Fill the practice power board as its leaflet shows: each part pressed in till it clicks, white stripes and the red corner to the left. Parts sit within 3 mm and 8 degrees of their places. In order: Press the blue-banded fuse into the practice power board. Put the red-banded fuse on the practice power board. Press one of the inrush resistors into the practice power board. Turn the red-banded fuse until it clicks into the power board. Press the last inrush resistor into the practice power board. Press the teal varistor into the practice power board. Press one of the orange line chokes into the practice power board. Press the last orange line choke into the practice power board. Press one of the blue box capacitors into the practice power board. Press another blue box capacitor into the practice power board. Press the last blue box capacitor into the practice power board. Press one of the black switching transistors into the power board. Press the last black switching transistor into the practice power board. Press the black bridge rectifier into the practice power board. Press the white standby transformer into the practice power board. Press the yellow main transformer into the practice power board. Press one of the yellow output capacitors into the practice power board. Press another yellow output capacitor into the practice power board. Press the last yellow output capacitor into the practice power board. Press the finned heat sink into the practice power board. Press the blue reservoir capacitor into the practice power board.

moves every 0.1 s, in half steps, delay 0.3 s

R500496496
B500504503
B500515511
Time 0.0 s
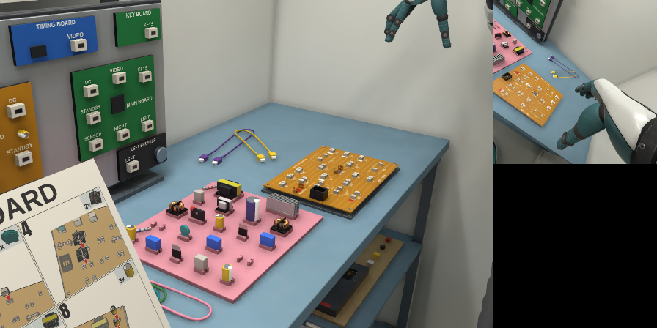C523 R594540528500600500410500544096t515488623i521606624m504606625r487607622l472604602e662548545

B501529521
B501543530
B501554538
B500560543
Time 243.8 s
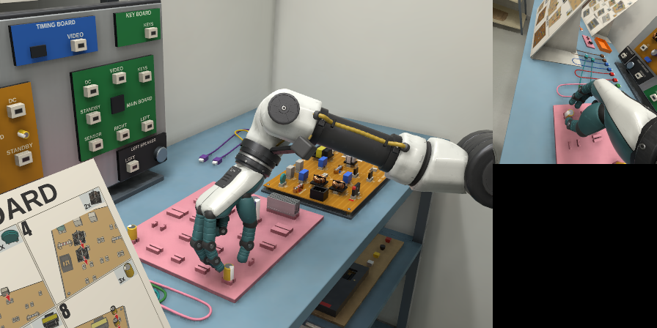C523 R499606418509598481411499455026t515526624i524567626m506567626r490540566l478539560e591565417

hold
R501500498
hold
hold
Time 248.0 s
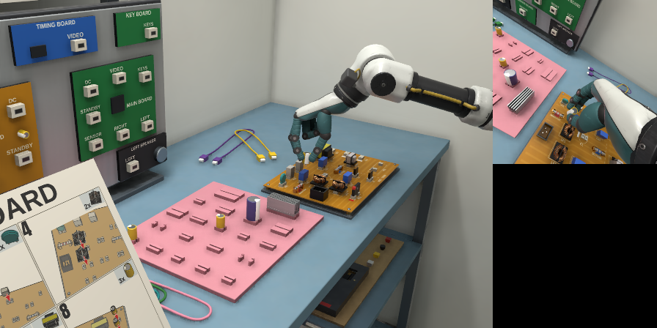C523 R539596505489598482415500553007t515535624i524555625m507558625r490542556l478541551e642560477

R550496602501536498500
R550500602501536498500
R547502603500536500500
R545510596502534501500
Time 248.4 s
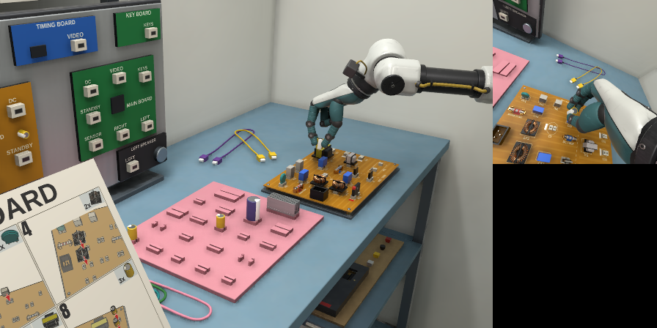C523 R551596529485598486433500575007t515535624i524555625m507558625r490542556l478541551e651548487

R542518586503532500500
R532530561501524498500t502516495m499491496
R517538530
R503532505
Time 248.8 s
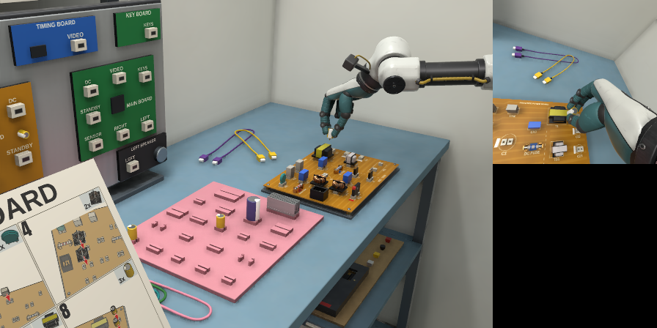C523 R558598546482598490450500587007t515535624i524555625m507558625r490542556l478541551e651543491

R500516497
hold
hold
R498498496504506495500
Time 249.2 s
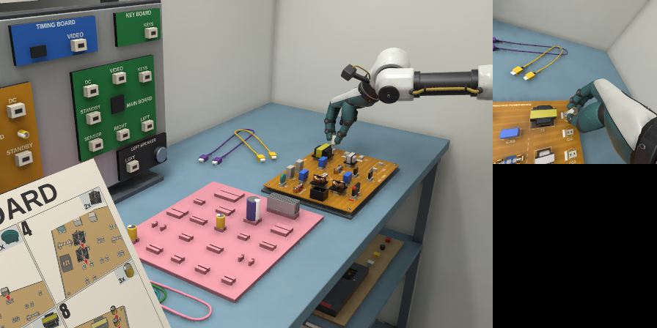C523 R560605551482598490455500589006t515535624i524555625m506558625r490542556l478541551e648548488

R495500496508510488500
R494500495509512484500
R494500495507512485500
R498500496505508491500
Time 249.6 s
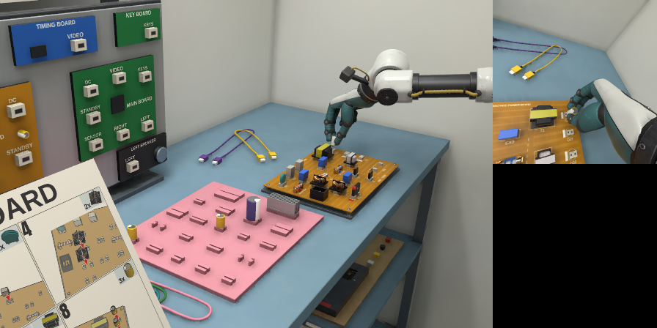C523 R560605550485599493458500591006t515535624i524555625m506558625r490542556l478541551e646550486

R500500497
R501500498
R501500498
R501502498
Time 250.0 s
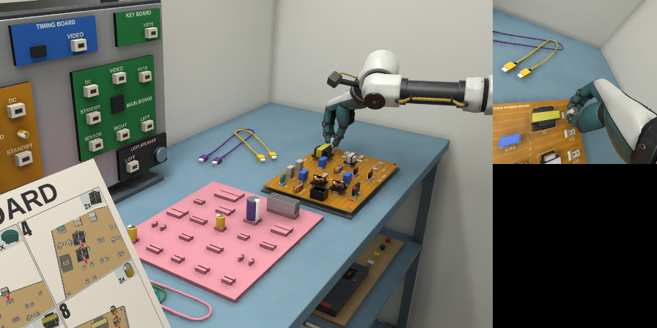C523 R560606550491600497463499593006t515535624i524555625m506558625r490542556l478541551e642554484

R501502498
R500502497
hold
hold
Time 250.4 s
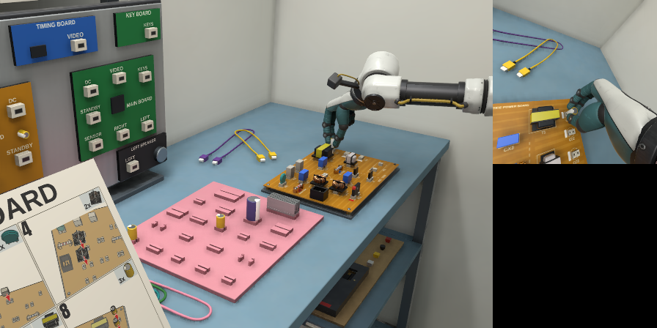C523 R560606550491600497463499593006t515535624i524555625m506558625r490542556l478541551e641554483

hold
R500500494
R500502494
R500508494
